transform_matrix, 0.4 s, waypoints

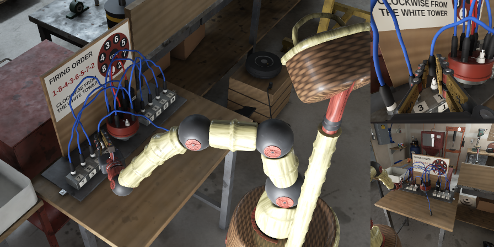R 778 -127 137, 69 -72 -7, -73 -69 -1, 16. Base. Camera 52 937 1440, 23 -67 -70, -95 -32 0
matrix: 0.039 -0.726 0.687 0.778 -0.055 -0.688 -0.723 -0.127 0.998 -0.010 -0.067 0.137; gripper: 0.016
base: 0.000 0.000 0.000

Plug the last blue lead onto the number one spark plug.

matrix: 0.041 -0.723 0.689 0.781 -0.054 -0.691 -0.721 -0.132 0.998 -0.008 -0.068 0.136; gripper: 0.000
